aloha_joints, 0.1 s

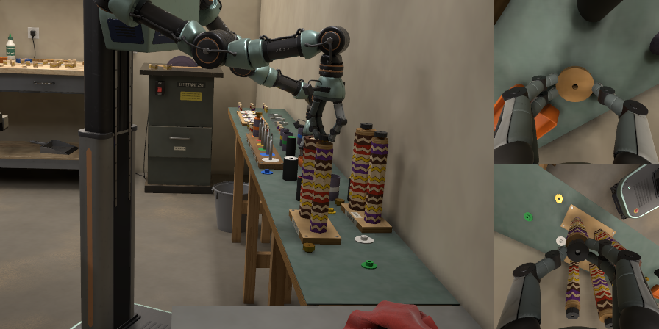R joints 60 -4 43 -2 -103 -147, 677 -196 277, 0 0 -100, -87 49 0, 25, tips 0 -21 145, 12 21 146, -12 21 146. L joints 16 42 41 44 -69 -137, 396 627 16, 0 0 -100, 25 97 0, 47, tips 0 31 145, 12 -33 146, -12 -33 146. Torso joints 854. Base. Camera 1111 -1780 594, -37 90 -24, 92 39 5
[0.284, 0.737, 0.710, 0.762, -1.209, -2.397, 0.37, 0.000, 0.031, 0.145, 0.012, -0.033, 0.146, -0.012, -0.033, 0.146, 1.045, -0.075, 0.756, -0.042, -1.803, -2.569, 0.20, 0.000, -0.021, 0.145, 0.012, 0.021, 0.146, -0.012, 0.021, 0.146, 0.854, 0.000, 0.000, 0.000]

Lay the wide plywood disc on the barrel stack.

[0.288, 0.733, 0.699, 0.753, -1.199, -2.398, 0.25, 0.000, 0.018, 0.142, 0.012, -0.021, 0.144, -0.012, -0.022, 0.144, 1.044, -0.076, 0.756, -0.042, -1.804, -2.073, 0.08, 0.000, -0.013, 0.142, 0.012, 0.014, 0.144, -0.012, 0.012, 0.143, 0.854, 0.000, 0.000, 0.000]
